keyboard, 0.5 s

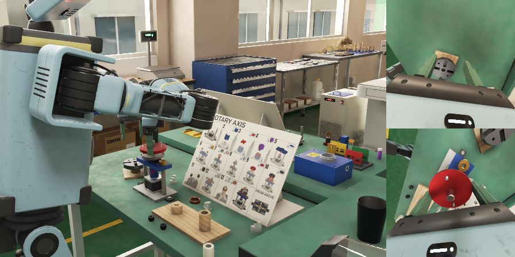R -152 464 1358, -1 100 1, 8 -1 100, 94. L -264 502 1613, 0 100 0, 95 0 32, 64. Base. Camera 643, 0 28 96, 100 2 0

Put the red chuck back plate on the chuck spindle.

R> f11 x10
